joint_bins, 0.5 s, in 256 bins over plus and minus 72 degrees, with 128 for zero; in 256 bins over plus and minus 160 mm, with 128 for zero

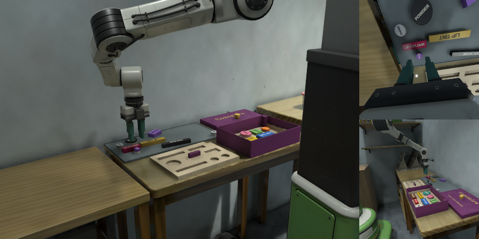R joints -84 81 122 94 -77 -59 151, 659 254 76, 0 0 -100, 22 -98 0, 33. Torso joints 484. Base. Camera -523 523 535, 89 -33 -31, -36 -93 -2

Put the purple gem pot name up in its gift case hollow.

130 121 131 120 132 131 130 88 128 128 128 128
